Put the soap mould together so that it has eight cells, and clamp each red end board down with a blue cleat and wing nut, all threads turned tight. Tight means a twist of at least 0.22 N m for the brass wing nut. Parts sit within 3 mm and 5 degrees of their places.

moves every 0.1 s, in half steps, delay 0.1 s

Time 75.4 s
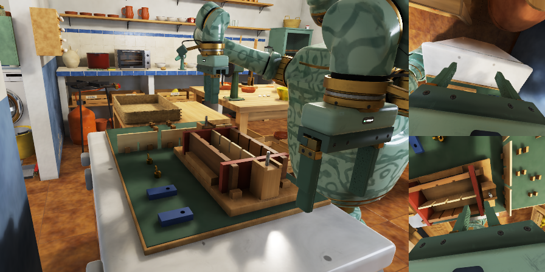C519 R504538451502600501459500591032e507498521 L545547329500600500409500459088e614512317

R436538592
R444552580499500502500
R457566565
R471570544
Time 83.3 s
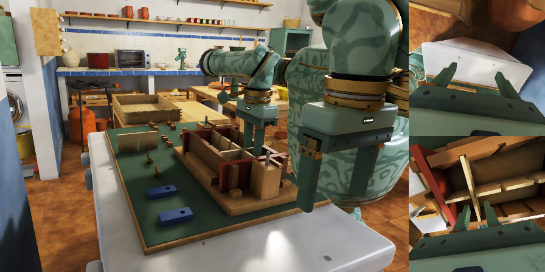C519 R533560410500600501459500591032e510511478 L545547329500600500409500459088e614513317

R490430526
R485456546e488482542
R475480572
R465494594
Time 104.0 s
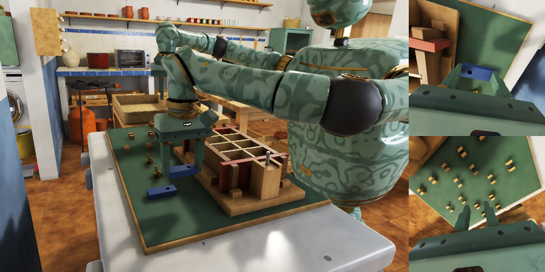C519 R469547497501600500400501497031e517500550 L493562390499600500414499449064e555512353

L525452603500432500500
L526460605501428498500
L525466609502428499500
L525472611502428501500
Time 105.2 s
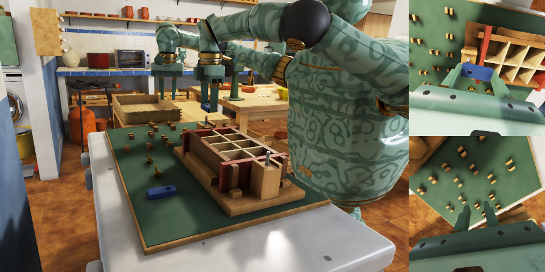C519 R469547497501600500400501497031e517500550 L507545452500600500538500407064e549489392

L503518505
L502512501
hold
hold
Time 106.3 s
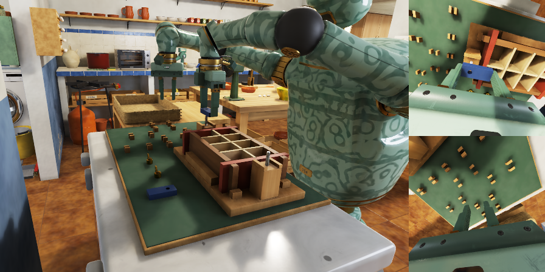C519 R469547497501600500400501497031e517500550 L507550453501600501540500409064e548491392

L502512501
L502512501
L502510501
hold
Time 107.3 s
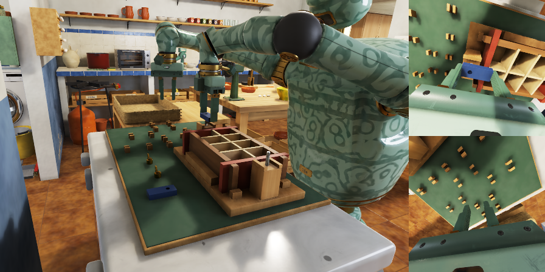C519 R469547497501600500400501497031e517500550 L507553453500600501540500409064e547493392

L500522500
L500528500
L500518500
L501508498499500502500
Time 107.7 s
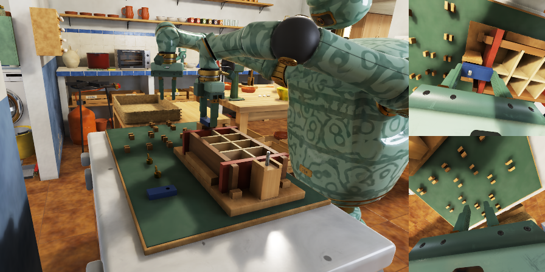C519 R469547497501600500400501497031e517500550 L507557453501600501540500408064e546495392

hold
L502500501
L504500501
L504502501
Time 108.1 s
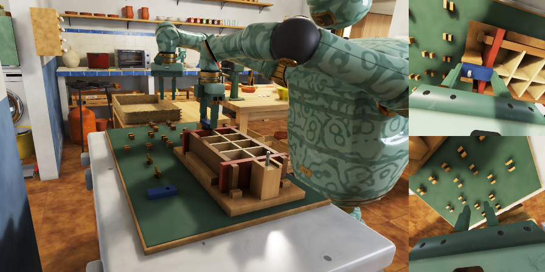C519 R469547497501600500400501497031e517500550 L507558453500600500540500408064e546495392

L500506500
L498508499
hold
hold
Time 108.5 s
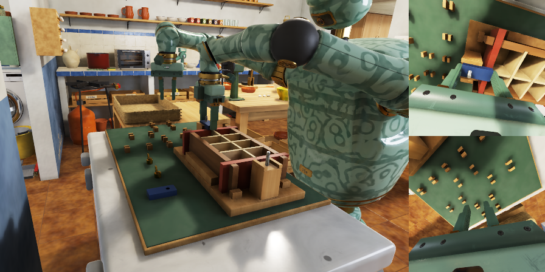C519 R470547497501600500400501497031e517500550 L507559453500600500540500408064e546496392

R502500501500500500515 L502500501500500500524
hold
hold
hold
L501490498
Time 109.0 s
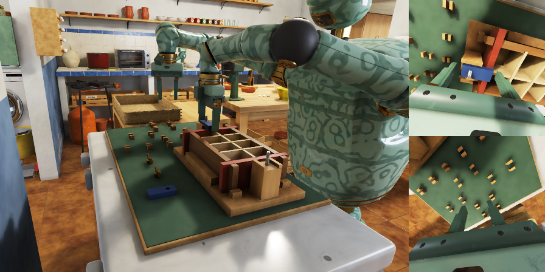C519 R470547497501600500400501497046e517500550 L507559453500600500540500408088e546496392

L501472498
R501500490 L498456493500506500500
R499504473 L493446479500516500500
R496512447 L482450453500532500500
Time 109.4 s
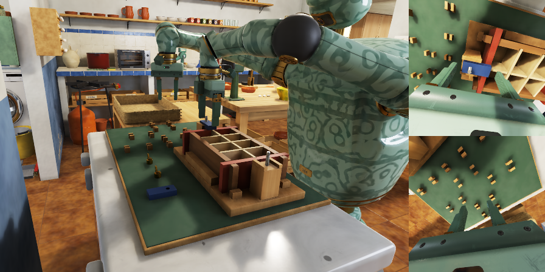C519 R470547496501600500400501497046e517500549 L507554452500600500539500408088e547493391

R494518419 L468466422500552500500
R493524400 L461484404501566498500
R492526390 L459496397500570500500
R492526388499500502500 L459502397500572500500
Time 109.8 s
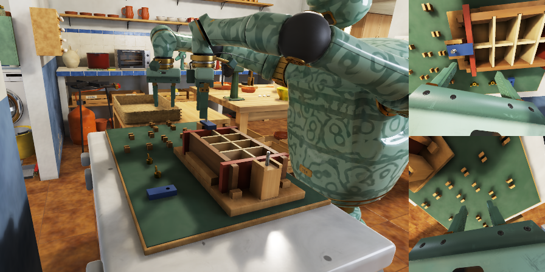C519 R468551480501600500400501497046e511501537 L500546437500600501503501400088e548495381

R492526388 L457506394500574500500
R492526388 L457514396500572500500
R492528388 L457522396498572501500
R493528394 L459534401499570502500
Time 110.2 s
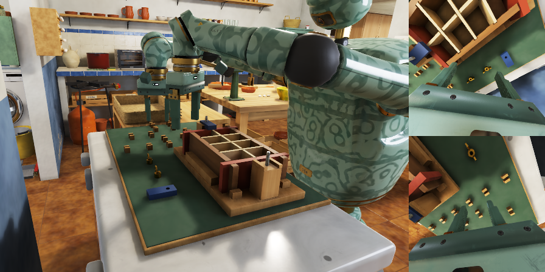C519 R466557455500600500400500497046e505504515 L490548414500600501450501414088e548505370

R493530400 L464546409499566502500
R494534419 L469560420498556501500
R496538447 L475574441500542500500
R497534472 L483574464500528500500
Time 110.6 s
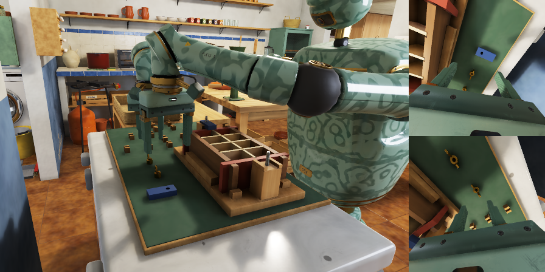C519 R464565432501600501400501498046e506510490 L481560392500600501413501451088e548519366

R498526491 L492564485498514501500
R500516500 L499546498
L499532502499502502500
R502500501 L499518502
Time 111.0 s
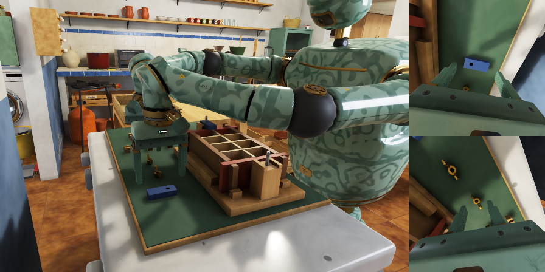C519 R463571430500600500400500497046e506513489 L479573388500600500408501460088e548526366

L501506502
hold
L502498501
hold
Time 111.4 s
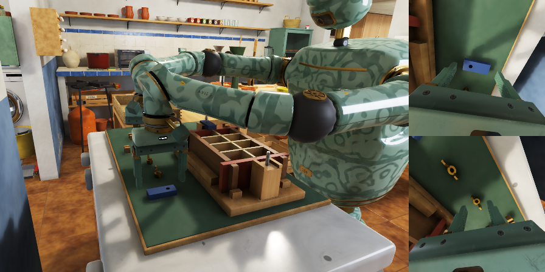C519 R464571430500600500400500497046e506513489 L479574388500600501408500460088e548527366

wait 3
R500518500 L502514501
R500538500 L502528501500498500500
R502542501 L502530501
R502534501 L502524501
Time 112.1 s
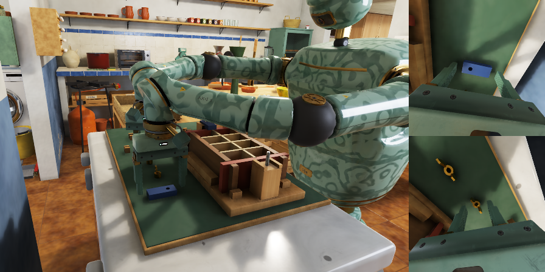C519 R463577430500600500400500498046e506517489 L479579388500600501409500459088e549530366

R502520501 L502514501
hold
hold
hold
R500498500500500500460 L502498501499500502460
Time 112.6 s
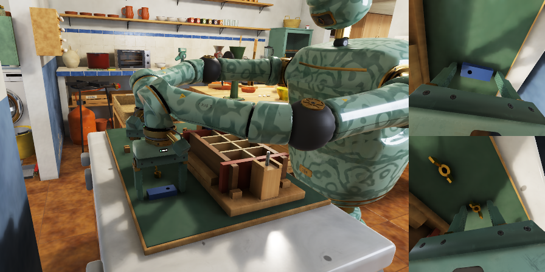C519 R463580430500600500400500497046e506518488 L479581388500600501409500460088e549531366

R500498500502500501460 L500498500499500502460
R502498501502500501460 L500500500500500500460
R502498501500500500484 L502498501500500500490
L502498501500500500490
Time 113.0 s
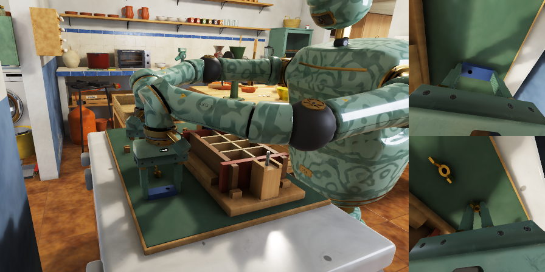C519 R463580430500600501400500497016e506518488 L479581388499600500409500460064e549531366

L500500500500500500490
R502490501 L502488501
R502472501 L502472501500502500500
R510448507499498502500 L515448500500512500500
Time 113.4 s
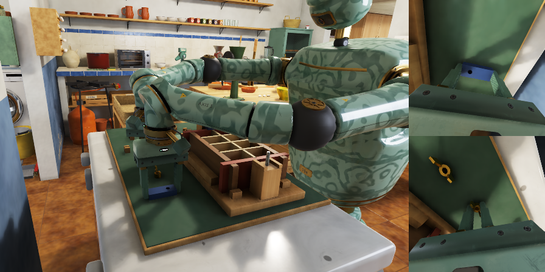C519 R463579430500600501400500498016e506517488 L479580388499600500408500460064e549529365

R525422515499492502500 L535424500500526500500
R544412527500486500500 L558414500500544500500
R564418539501478498500 L581420500501562498500
R578430549501474498500e498460579 L592434499501572498500
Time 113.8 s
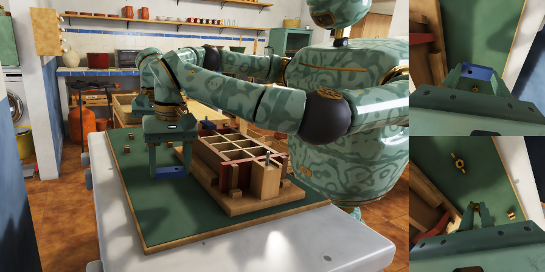C519 R469564433498600500400498492016e505508496 L486566388499600500402499478064e552524357

R586440556501470498500 L596444500501576498500
R589450559501470496500 L598454501501578496500
R592456557501470496500 L598460501499578496500e546472449
R585462553501470498500 L598464499499576498500e550468450
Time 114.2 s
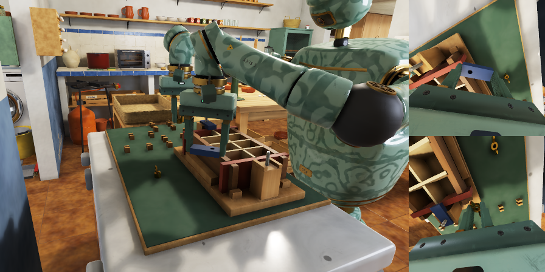C519 R489550446499600500405499468016e506498518 L509552388499600501409499541064e564518341

R572470545501474498500 L598468501501576498500e550466454
R555482534502482499500 L587474500501570498500e548466462
R535494522502488499500 L575480500501558496500e539474472
R520506512501494498500 L558490500501544496500e531482480
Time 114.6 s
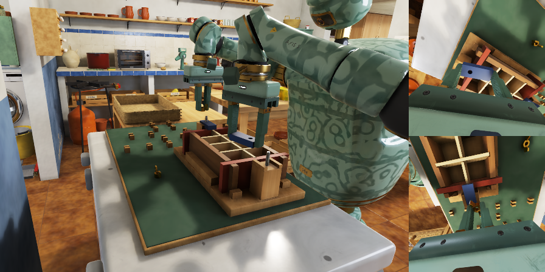C519 R502545454499600500411499454016e508496526 L527546387498600500438499579064e572513334

R509516505 L537500500501530498500e523492484
R504514501 L521510500501516498500
L510518501500506500500
R500502500500498500500 L504516501500502500500
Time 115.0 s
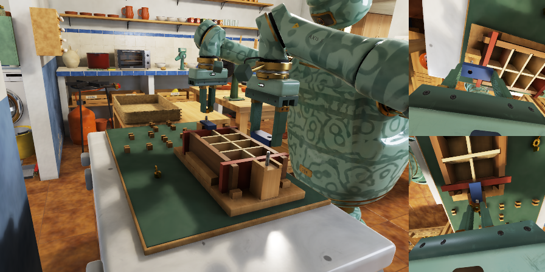C519 R505548456499600500413500451016e508497527 L536547387500600501459499591064e578512330

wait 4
L500500500
hold
hold
hold
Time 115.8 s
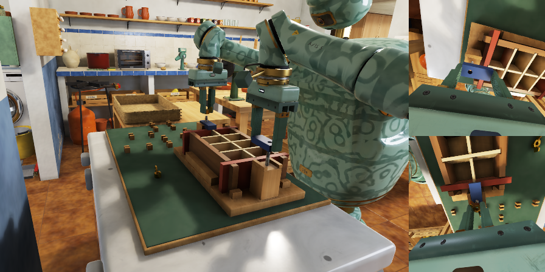C519 R504548456500600500413500450016e508498527 L536549387500600501460499591064e578513330

R500502500 L501504502
R500508500 L499508502
R500512500 L499510502
R502512501 L502512501
R502510501 L502512501
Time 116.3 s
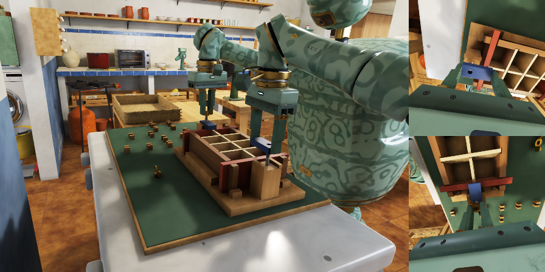C519 R504550456500600500413500451016e508499527 L536551387500600501460499591064e577515330

R502508501 L502508501
R500504500498500499500 L502504501
hold
hold
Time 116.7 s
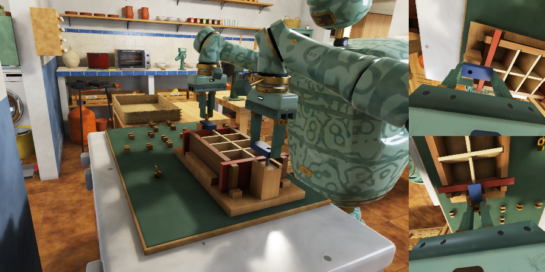C519 R504552456500600500413500450016e508500527 L536552387500600501460499591064e577516330

hold
L502514501
L502528501
L502526501
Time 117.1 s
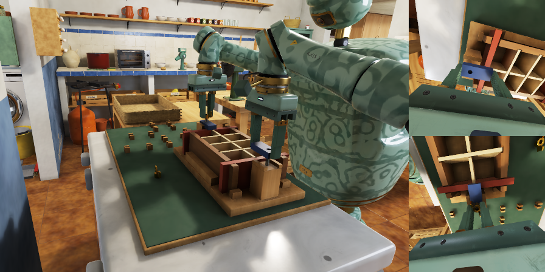C519 R504551456500600500413500451016e508500528 L536555388500600501460499591064e577518330

L502514501
L500504500
hold
L498500499
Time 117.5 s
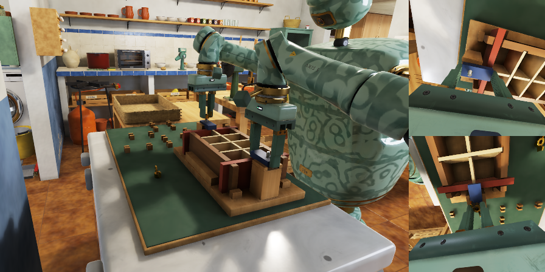C519 R504551456500600500413500451016e508500528 L536558387500600501460499591064e578520329

L498500499
L500504500
L502508501
hold
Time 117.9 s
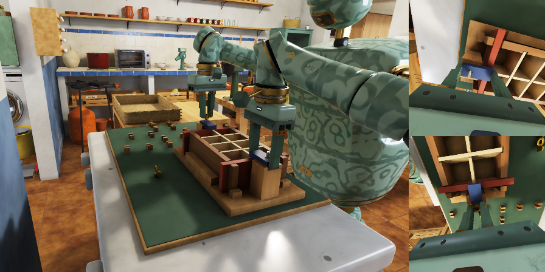C519 R504551456500600500413500450016e508500528 L536558387500600501460499591064e578521329

hold
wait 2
L502502501500500500517
hold
hold
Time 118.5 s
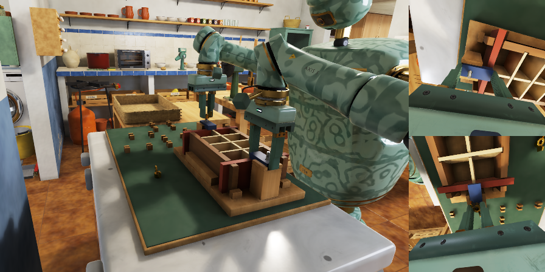C519 R504551456500600500413500450016e508500528 L536559387500600501460499591080e578521329

hold
L500486500
L500468500
L491448504500494500500
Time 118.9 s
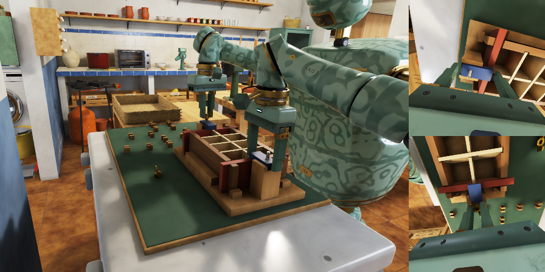C519 R504552456500600500413500451016e508500528 L536557387500600501460499591081e578518329

L474434511500486500500
L446440520500472500500
L417460530500454500500
L395482539500442500500
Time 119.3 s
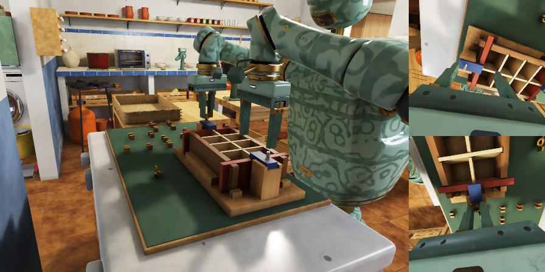C519 R504551456500600500413499451016e508500527 L527545391500600501445499583081e570507337

L386498543500438500500
L384508542499436502500
L384516542499436502500
L388528543499438502500
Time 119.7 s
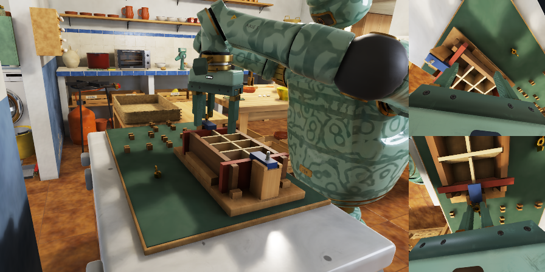C519 R504551456500600500413500451016e508500527 L502545400501600501413501549081e555504356

L390542542499438502500
L402558537499446504500
L419576529499456504500
L445584520499468502500
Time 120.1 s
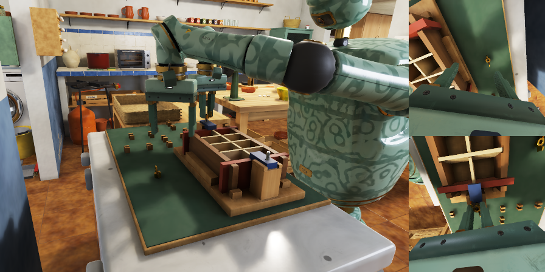C519 R504551456500600500413500451016e508500527 L479555408501600501400501508081e544510381

L472578511499484502500
L489560503499494504500
L496542501
L500524500
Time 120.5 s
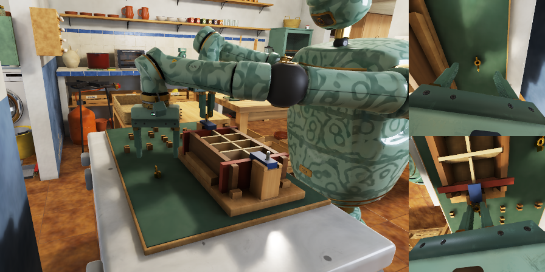C519 R504551456500600500413500451016e508500528 L474570410500600501400500497081e543518388

L502510501500500500500
hold
hold
hold
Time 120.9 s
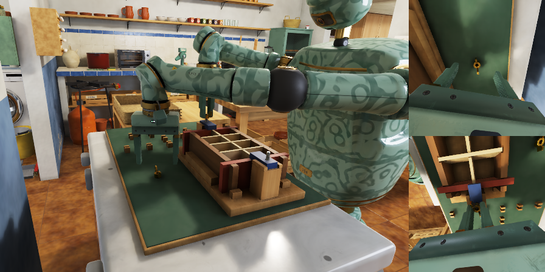C519 R504551456500600500413500451016e508500528 L474572410500600501400500496081e543518387

hold
hold
L500498500
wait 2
L500520500500502500465
L501538498
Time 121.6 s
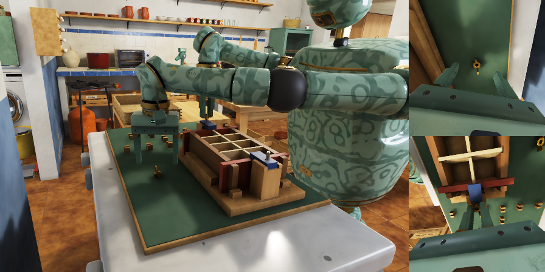C519 R504551456500600500413500450016e508500528 L473573410500600501400500497072e543519388

L502542499
L502536501
L502522501
hold
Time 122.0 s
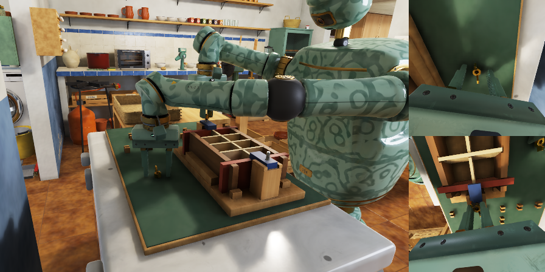C519 R504552456500600500413500450016e508500528 L474581410500600501400500497046e543523388

L500498500
hold
hold
L502500501500500500460
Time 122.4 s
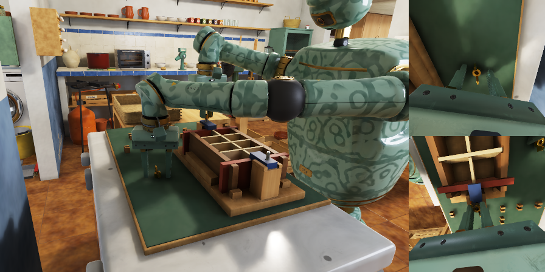C519 R504552456500600500413500450016e508500528 L473581410500600501400500497046e543524388

L502500501500500500460
L500498500500500500469
L500498500
L502496501
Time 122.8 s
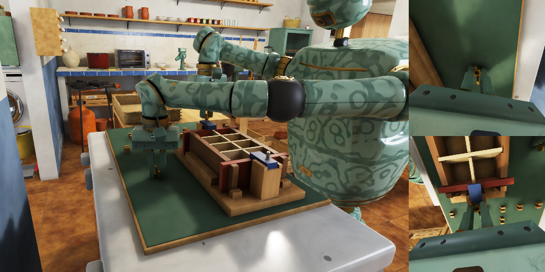C519 R504552456500600500413500451016e508500528 L473581410500600501400500497016e543524388

L502480499
L507460496500496500500
L530440488500484500500
L557428477500472500500e521450398
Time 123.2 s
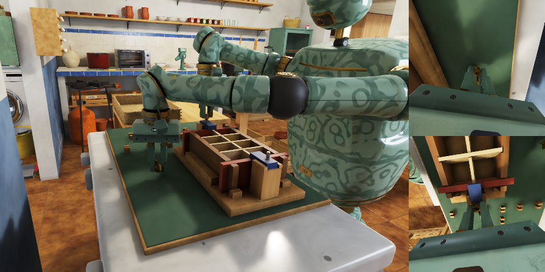C519 R504552456500600499413500450016e508500528 L476573409500600501400500492016e544520381

L578428466500462500500
L593438464501456498500
L603448461501452496500
L606452457501448496500
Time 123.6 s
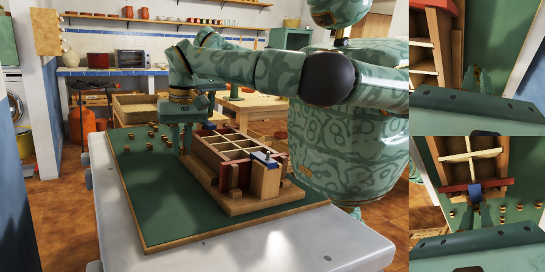C519 R504552456500600500413500450016e508500528 L495560401498600501408499461016e554507356

L608456458501446496500
L607458460499448496500
L608462458499448498500
L605464459501448498500
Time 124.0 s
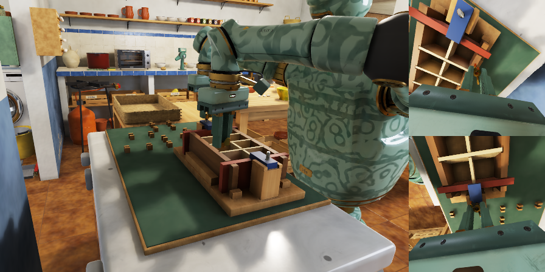C519 R504552456500600500413500450016e508500528 L515552393499600500427499432016e566498343

L593470464501452496500
L579478470501460496500
L558488479501472498500
L537498486501482498500
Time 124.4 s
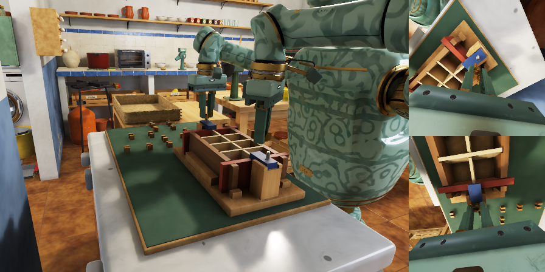C519 R504551456500600500413500451016e508500528 L535546385499600501455500411016e586490331

L517510492
L505518497
L502514501
hold
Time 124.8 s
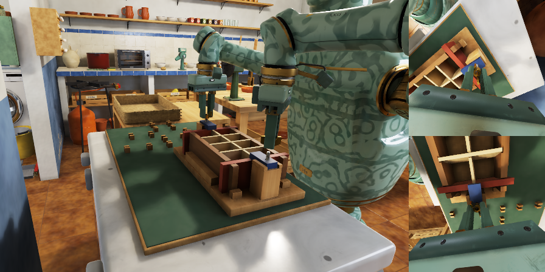C519 R504551456500600500413500451016e508500528 L538549384500600501458501409016e588491330

hold
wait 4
L500504500498498499500
L498508499498496501500
L498510499
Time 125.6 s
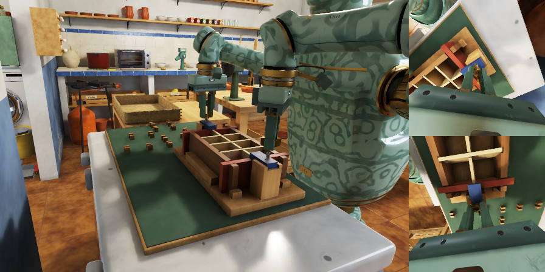C519 R504551456500600500413500450016e508500528 L537550384500600500459500409016e587491330

L500510500
L502510501
L502510501
hold
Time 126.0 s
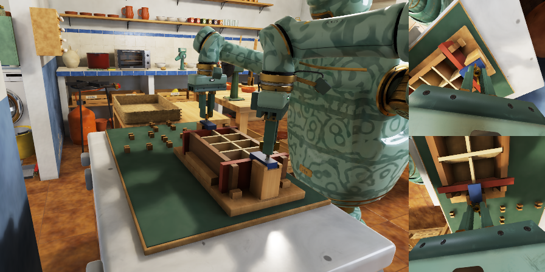C519 R504551456500600500413500450016e508500528 L537551384499600500459500409016e587492330

hold
hold
R502506501 L502506501
R502512501500506500500 L502512501500508500500
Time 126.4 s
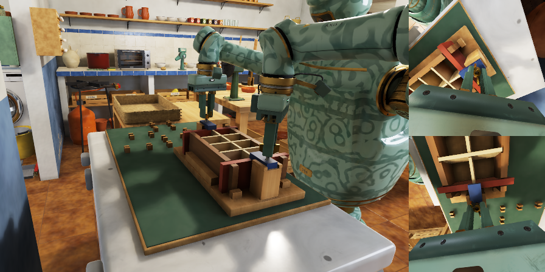C519 R504552456500600500413499450016e508500528 L537553384499600500459500409016e586493330

R502510501500542500500 L500510500501546498500
R500502500502582501500 L500502500501588498500
R500502500502598501500 L500500500500606500500
R500502500500602500500 L501500498500608500500
